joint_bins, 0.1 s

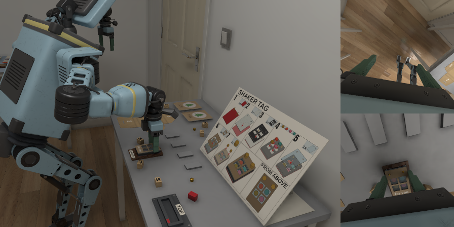R joints 118 130 -99 134 83 -81 29, 188 -536 34, 1 -2 -100, -41 -91 1, 56. L joints 152 49 -99 106 -66 98 -122, 467 243 256, 0 0 -100, 0 -100 0, 110. Torso joints 358. Base. Camera -419 -1244 622, 63 64 -43, 72 -69 4

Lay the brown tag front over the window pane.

128 128 128 128 128 128 128 164 128 128 128 128 128 128 128 255 128 128 128 128
